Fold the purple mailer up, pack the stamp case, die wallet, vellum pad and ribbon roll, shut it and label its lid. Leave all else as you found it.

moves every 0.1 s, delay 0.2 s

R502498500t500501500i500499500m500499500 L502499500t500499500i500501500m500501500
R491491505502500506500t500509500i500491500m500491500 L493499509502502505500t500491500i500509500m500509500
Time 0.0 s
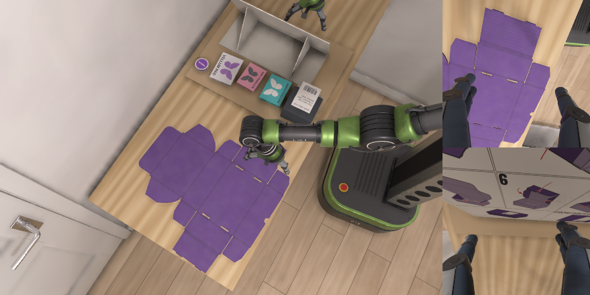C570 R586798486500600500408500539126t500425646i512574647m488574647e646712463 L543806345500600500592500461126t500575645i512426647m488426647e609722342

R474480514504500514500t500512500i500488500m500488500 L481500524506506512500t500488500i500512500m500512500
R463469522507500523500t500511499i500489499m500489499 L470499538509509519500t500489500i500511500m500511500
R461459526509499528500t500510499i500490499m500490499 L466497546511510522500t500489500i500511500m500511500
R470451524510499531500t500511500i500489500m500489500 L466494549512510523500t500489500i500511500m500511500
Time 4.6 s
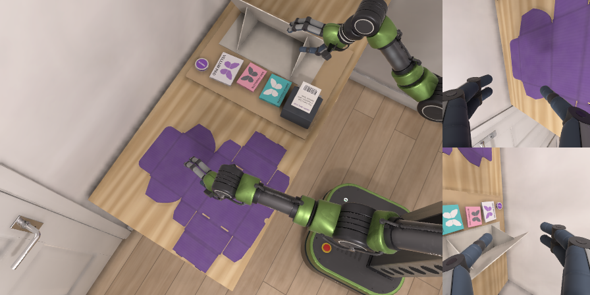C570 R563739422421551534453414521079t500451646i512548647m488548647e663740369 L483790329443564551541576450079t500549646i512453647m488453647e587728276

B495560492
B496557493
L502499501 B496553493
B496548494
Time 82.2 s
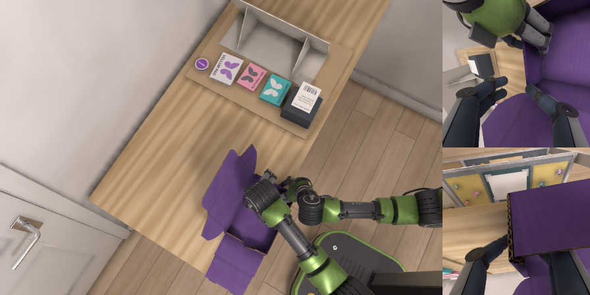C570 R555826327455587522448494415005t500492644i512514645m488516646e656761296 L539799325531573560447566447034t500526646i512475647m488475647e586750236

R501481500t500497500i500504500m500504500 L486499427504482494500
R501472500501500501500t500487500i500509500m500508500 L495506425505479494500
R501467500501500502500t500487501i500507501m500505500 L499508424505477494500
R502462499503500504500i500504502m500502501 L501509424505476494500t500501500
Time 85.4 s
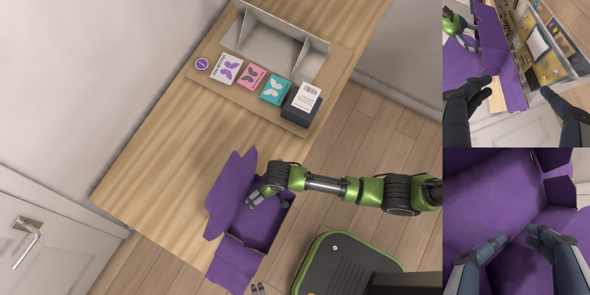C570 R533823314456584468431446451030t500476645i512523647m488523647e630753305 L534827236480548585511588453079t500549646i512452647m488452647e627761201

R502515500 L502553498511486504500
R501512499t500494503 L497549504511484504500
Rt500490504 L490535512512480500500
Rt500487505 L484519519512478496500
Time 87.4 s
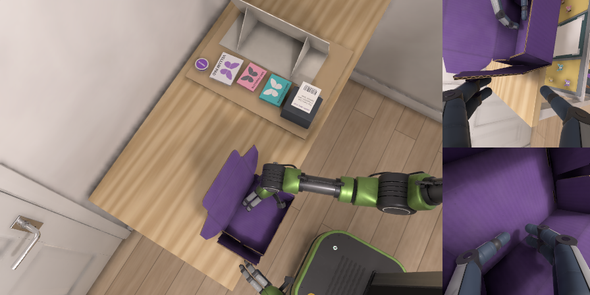C570 R532827314457585469433447448025t500481645i512523647m488523647e625750306 L530815259448549570548585476080t500549646i512451646m488452647e630760195

Rt500467503 L502492535482507503500
Rt500467503 L499496533485505497500
Rt500467503 L494501529484500490500i500500501
Rt500467503 L491506524481496485500
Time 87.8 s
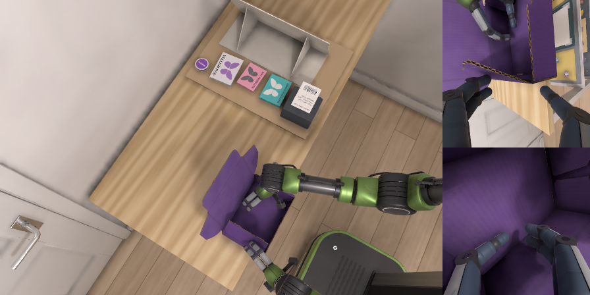C570 R531827314457585469433447448026t500479645i512523647m488523647e625750306 L532812270451561562539579453080t500549646i512451646m488452647e624761194

Rt500466503 L491510518479494482500
L493514515480493481500t500494500i500504500m500503500
Rt500467502 L496517511486495486500t500485500i500511500m500510500
L499518509493498491500t500476498i500519499m500517499
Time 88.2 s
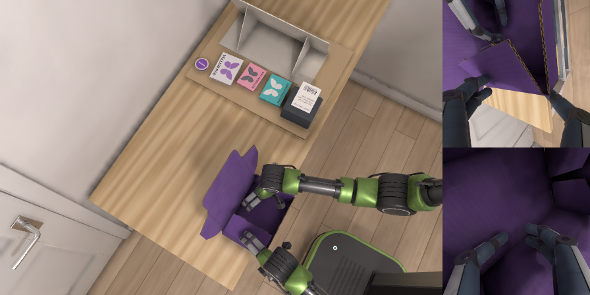C570 R531827314457585469433447448028t500478645i512523647m488523647e625750305 L529814275460580544552560439085t500553645i512448647m488452647e609761204

L500519506497500495500t500476498i500519499
L501518505t500485500i500509500m500507500
L500512506t500489500m500510500
L500506506500499497500t500495501i500501500m500507501
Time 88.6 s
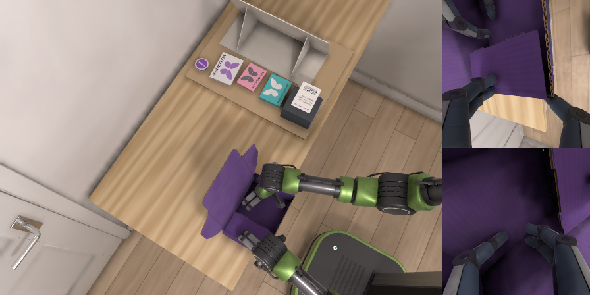C570 R531827314457585469433447448029t500476645i512523647m488523647e625750306 L529817276466588535558548434068t500543644i512460646m488456646e601760212

L499504511496504500500
Rt500470503 L498506515491510505500t500497501i500501500m500507501
L498510519487516509500t500497500i500499500m500505500
L498513520486519511500t500496500m500503500
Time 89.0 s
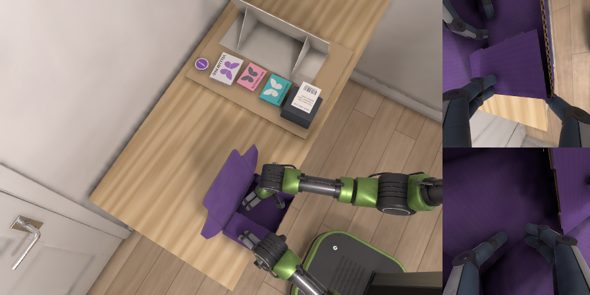C570 R531827314457585469433447448030t500476645i512523647m488523647e625750306 L528817277466588533555548431069t500544645i512459646m488457646e601760212

Rt500470503 L499512517490514508500t500496500
L499509511495508504500i500499500
Rt500470503 L500507507m500502501
Lt500493501
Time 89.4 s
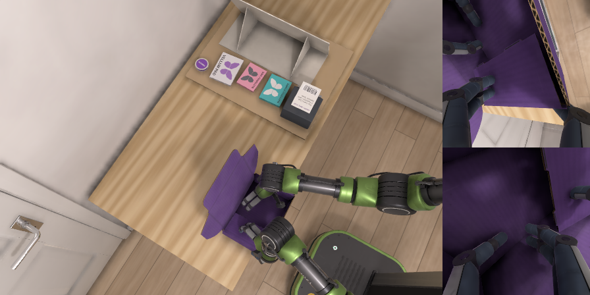C570 R531827315457585469433447448029t500477645i512523647m488523647e625750306 L528819281460588527535542416075t500550645i512457646m488457646e600759216

Rt500471503
hold
L501507504500501499500t500487500i500504500m500506500
L502508504498504500500
L502509504496506501500
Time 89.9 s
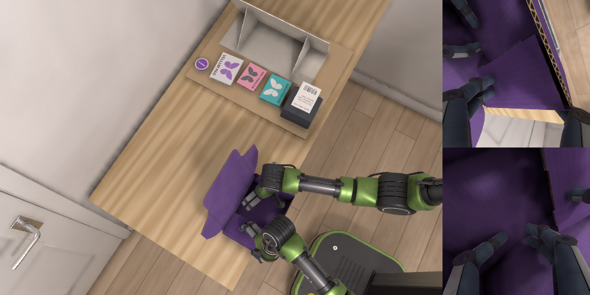C570 R531827315457585469433447448029t500477645i512523647m488523647e625750306 L527819281460587527533541415077t500551645i512457646m488457646e600759217

Rt500472503 L503509504494507502500
L503510503494508502500m500507500
L504510503494508502500
L504510502493508502500
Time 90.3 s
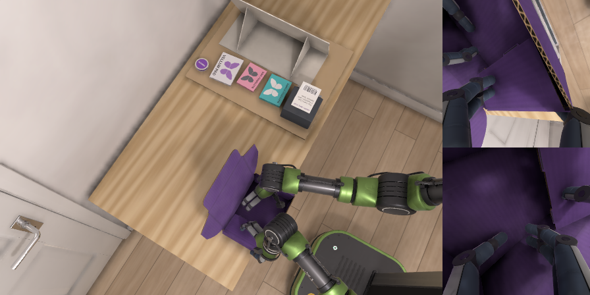C570 R531827315457585469433447448029t500477645i512523647m488523647e625750306 L528820282459588525526538411073t500548645i512458646m488457646e600759217

Rt500472504 L504509501492508503500i500504500m500507500
L503509500492508503500t500490500i500504500m500508500
Rt500472504 L503509500492508503500t500490500
L503508500491508503500i500503500m500506499
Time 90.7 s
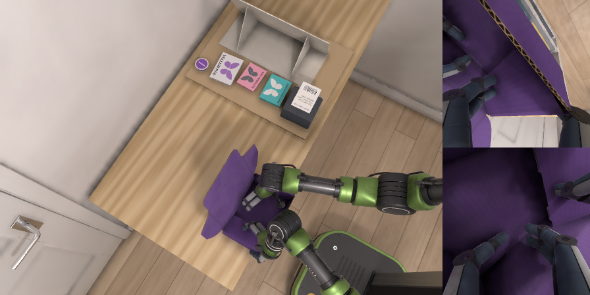C570 R531827315457585469433447448028t500477645i512523647m488523647e625750306 L529822282457588521516530406067t500544645i512461646m488460646e601759218

L502508499491508503500t500487499i500506500m500509499
L502507499491508503500t500487498i500507499m500510499
L502507499491508504500t500486498i500508499m500512499
L502507499491509504500t500485498i500508499m500512499
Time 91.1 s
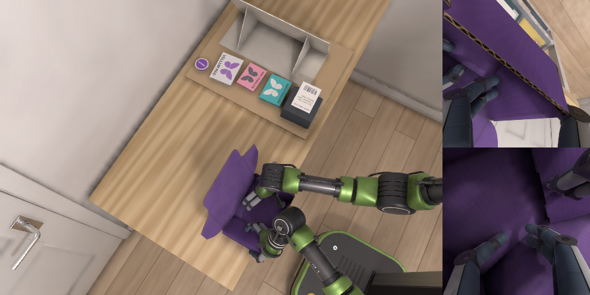C570 R531827315457585469433447448028t500478645i512523647m488523647e625750306 L530823281455588516506521402058t500539645i512465646m488464646e601759219

L501506499491510505500t500485498i500507500m500512499
L500506499492511505500t500484497i500507499m500511498
Rt500470503 L499506499492512505500t500483497i500507499m500511498
L499505499493513505500t500482497i500508499m500511498
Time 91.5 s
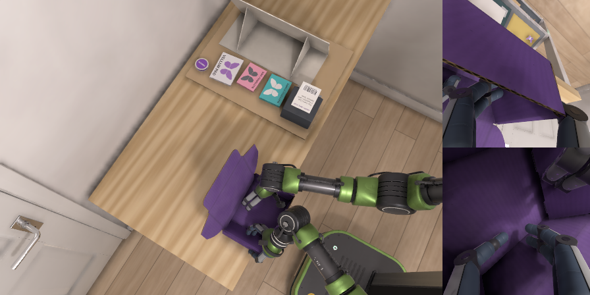C570 R531827315457585469433447448028t500478645i512523647m488523647e625750306 L530824280451586511494510401043t500533645i512473645m488472646e602759220

L499505499493513506500t500483496i500508499m500511498
L498504499496514504500t500482495i500508498m500511497
L497504499501515501500t500482494i500508498m500511497
Rt500470503 L496502498506516496500t500482495i500507498
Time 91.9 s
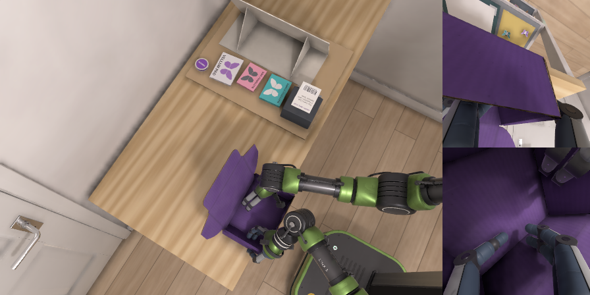C570 R531827315457585469433447448028t500478645i512523647m488523647e625750306 L530825279447584511480500402028t500526644i512481644m488480644e604760218

L494501497511517491500t500482494i500507498m500508498
L494501497513516489500t500482494i500508498m500509498
Rt500469503 L494500497513513491500t500482494i500510497m500511497
L495500499510509494500i500512496m500513496
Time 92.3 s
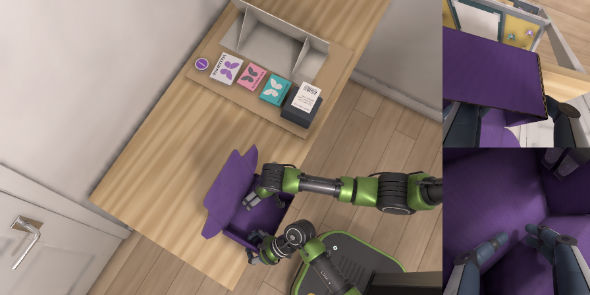C570 R531827315457585469433447448028t500478645i512523647m488523647e625750306 L529826278454585526462508408020t500520643i512483644m488483644e607761211

Lt500483494i500514495m500515494
L497500502503503498500t500483494i500515494m500517493
Lt500482494i500516494
hold
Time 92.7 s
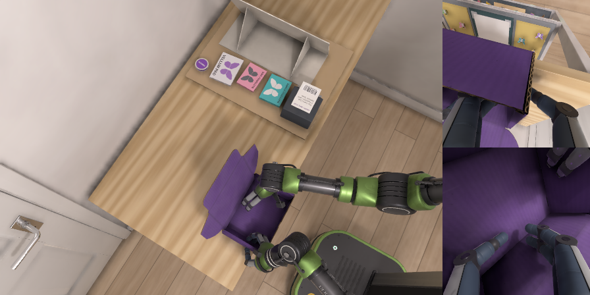C570 R531827315457585469433447448028t500478645i512523647m488523647e625750306 L528825277463585539455520413018t500518642i512483645m488483645e610761206

Lt500481493i500516494m500518493
Lt500480492i500517493m500518492
hold
Lt500479491i500517492m500519492
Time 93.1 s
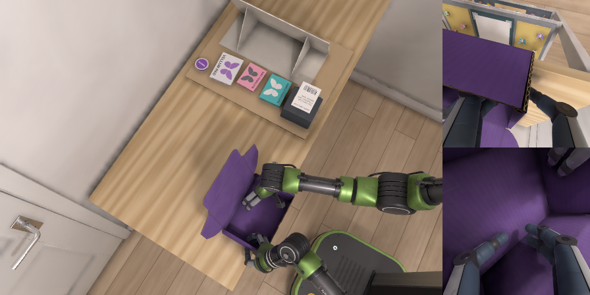C570 R531827315457585469433447448028t500478645i512523647m488523647e625750306 L528825277464585539454520414016t500518643i512484645m488484645e610762205

Rt500469503
Lt500478490
Lt500476489i500516493m500520491
Lt500475489
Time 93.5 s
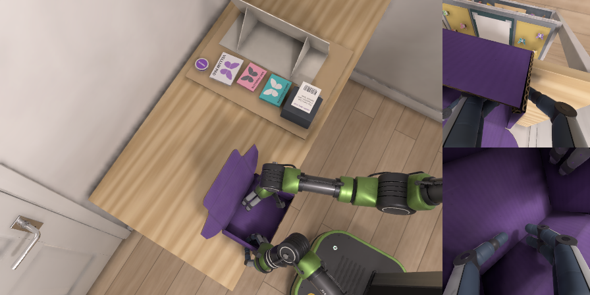C570 R531827315457585469433447448028t500478645i512523647m488523647e625750306 L528825277464585539454520413011t500517642i512489643m488488644e610761205

Lt500475488i500515493m500519491
Rt500469503 L499498503505500497500t500475488m500518491
Rt500469503 L499495503510500494500i500510495
L498493502514500492500
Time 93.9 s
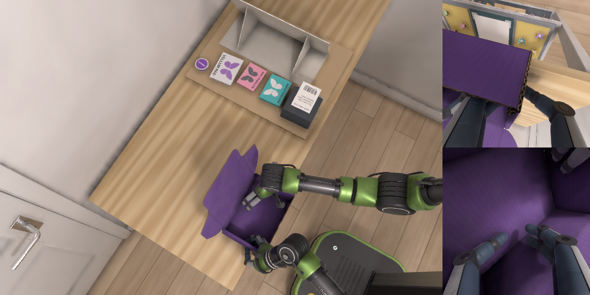C570 R531827315457585469433447448028t500477645i512523647m488523647e625750306 L528826277464585539454521414004t500514642i512494642m488492643e610762205

L498491502516501492500m500518491
L498491503513501495500i500510495m500519490
L499492504508500497500
hold
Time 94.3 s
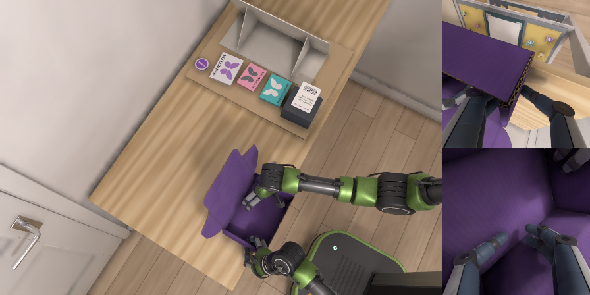C570 R531827315457585469432447448028t500477645i512523647m488523647e625750306 L528825277471581551456536418005t500514642i512494642m488490645e612762203

Lm500521488
hold
hold
R506512497 L500501506485500509500
R505509498 L500505509471500517500
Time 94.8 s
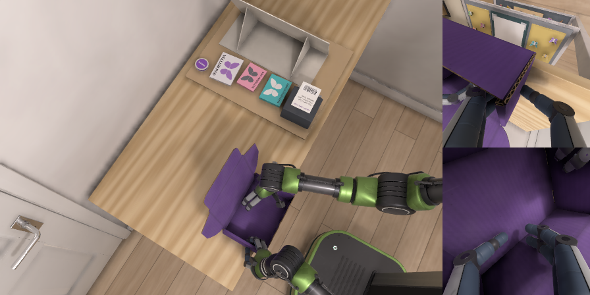C570 R531827315458585469432448448028t500478645i512523647m488523647e625750306 L528824277473580553457540419005t500514642i512494642m488490645e612762202

R501508501 L495503511472500517500
R497509504 L490500513
R493510507 L485500513494500504500
R490511508t500474502 L485500511i500509496m500518491
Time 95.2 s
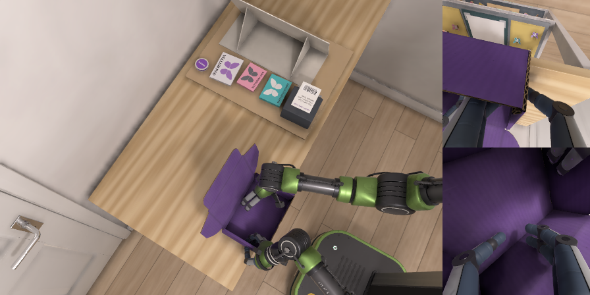C570 R530826315457585469433447448033t500473646i512523647m488523647e624750306 L527826278460586531454510412003t500514642i512494642m488492643e609761207

R492511506t500476502 L488500508
R495512503t500478502
Rt500480502 Lt500474487i500510496m500520490
Rt500481502
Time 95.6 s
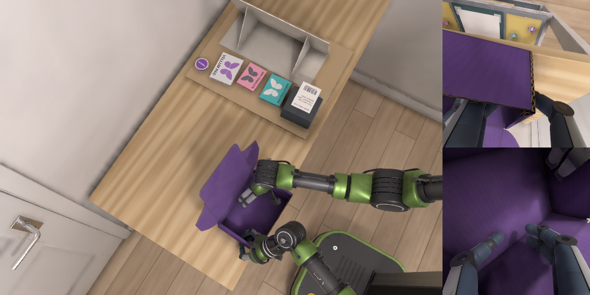C570 R528826317459586469432448449035t500470646i512523647m488523647e620746307 L523825281458586529453507412004t500514643i512494642m488492643e605760213

Rt500482503
Rt500483503
Rt500484503 B501498501
Rt500485503 B502491505
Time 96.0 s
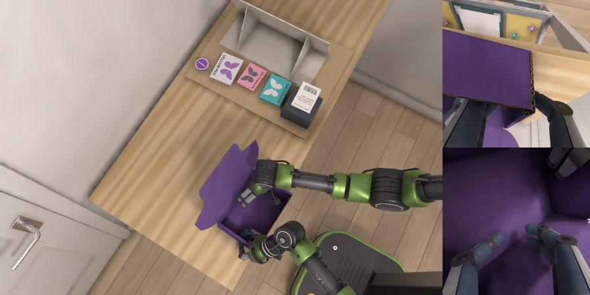C570 R527826317459586469431449449035t500471646i512523647m488523647e619746307 L523825281458586529453507412004t500513643i512494642m488491644e605760213

B504481511
Rt500486503 B506470516
B509461520
Rt500485502 Lt500473485m500520489 B511453524
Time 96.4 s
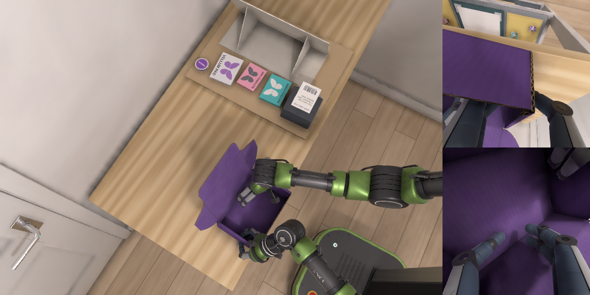C570 R527826319460586469432449447033t500473646i512523647m488523647e619746311 L523825282458586528455507411003t500514643i512494642m488492644e606760216

Rt500485502 B512447528
B513442532
B515438534
Rt500485503 B516435535
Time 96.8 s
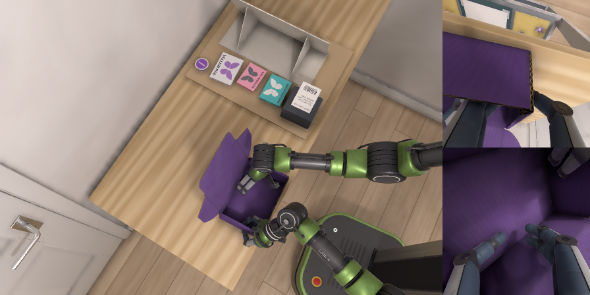C570 R527826330462585465438448442030t500475646i512523647m488523647e619746327 L526825293455586524463506407003t500514644i512494642m488492644e614760232

B516434535
B515435535
Rt500485502 B515438534
B514442531
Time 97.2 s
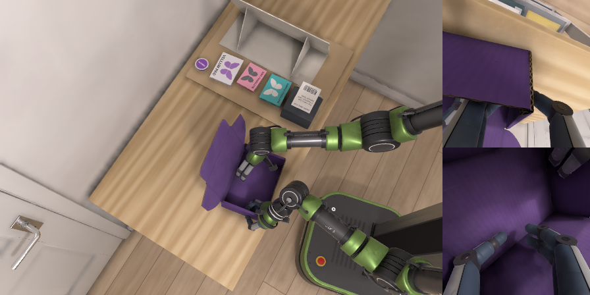C570 R525826344465585461444448435030t500476646i512523647m488523647e618746350 L529825306453586519473506404003t500514644i512494642m488492644e623760254

B512447528
Li500509496 B510453525
B509461521
B507470516
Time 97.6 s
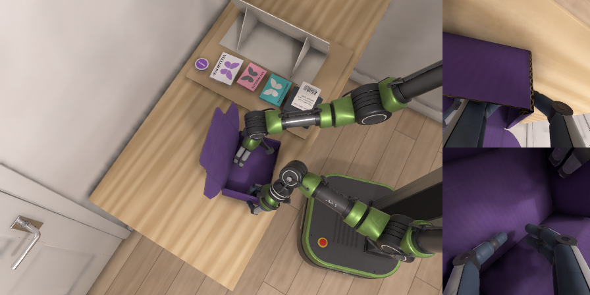C570 R523827356469585458451448430030t500476645i512523647m488523647e615746371 L530825319452586514482506402003t500514644i512494642m488492644e629760276

B504480511
B502490506
Rt500484503
hold
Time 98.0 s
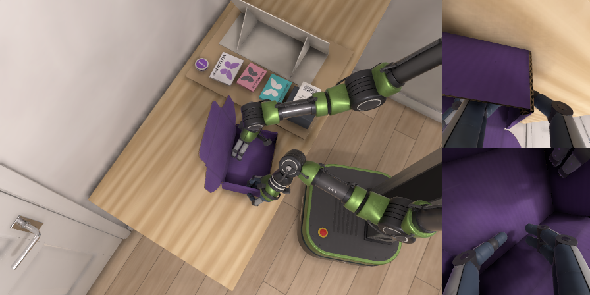C570 R522827362471585456454448428030t500476645i512523647m488523647e612746382 L530825325451586512486506401003t500514644i512494642m488492644e631760288

hold
hold
hold
R504497498t500497502i500496500m500496499 Lt500475486i500507498m500518490
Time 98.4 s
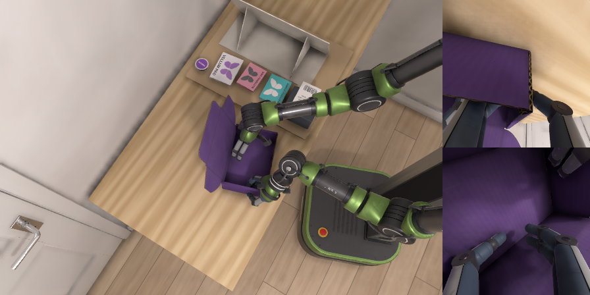C570 R522826361471585457454448428031t500474645i512523647m488523647e612746383 L530825325451586513486507401003t500513643i512494642m488492644e631760289

R503485498498501500500t500502501m500496500 Lt500479489i500504499m500516492
R501472499498504500500t500505500m500497500 Lt500482491i500502500m500514493
R497460500499505501500t500505499m500498500 Lt500484493i500502500m500513494
R497456495498497503500t500509497i500494498m500494498 Lt500486494m500513494
